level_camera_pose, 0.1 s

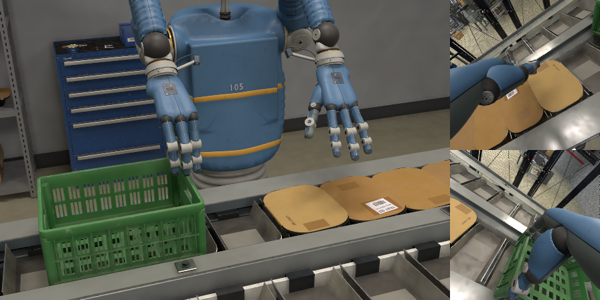R -130 615 1422, 1 100 -1, 33 -1 -95, 149, tips 26 -13 198, 37 162 200, 7 163 200, -22 164 194. L 294 645 1603, -7 99 11, -26 -13 96, 64, tips 113 -140 138, 57 -219 165, 10 -240 169, -38 -225 161. Camera 876, -1 39 92, 100 3 0
R467654605501600499533499405149t500500500i500500500m500500500r500500500 L574661651493599511474487596064t500500500i500500500m500500500r500500500

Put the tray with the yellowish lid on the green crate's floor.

R476652615502600499541498409150t500499500m500499500 L569663642483596523482474595066t498499499i501491489r500503504
